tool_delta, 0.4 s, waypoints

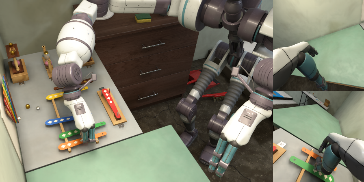R -151 887 680, -1 100 0, 41 1 -91, 9, tips 24 37 133, 26 79 136, 9 54 93. L 291 670 472, 0 100 0, 60 0 80, 119, tips 22 14 152, 30 -130 154, 6 -130 154. Base. Camera 920, 3 68 73, 100 -5 0

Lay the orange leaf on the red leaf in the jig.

R500500521499499499500t500499500i500499500m499500499 L500500500 B500500500
